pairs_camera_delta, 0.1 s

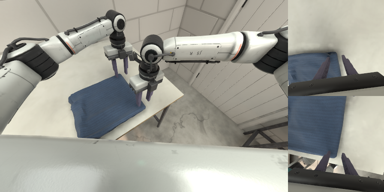R -3 24 477, -10 60 80, 81 -41 41, 47. L -137 -138 582, -10 60 80, 82 -41 41, 50. Base. Head 3 57. Camera 468, 0 -54 -84

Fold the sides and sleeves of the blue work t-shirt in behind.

R: position x=+0 y=+11 z=+17 rotation rx=+0.1 ry=-0.1 rz=+0.0 | L: position x=-1 y=+11 z=+17 rotation rx=+0.2 ry=+0.0 rz=+0.0 | base forward=+0 left=+0 turn_left=+0.0 | head pan=+0.2 tilt=+0.0
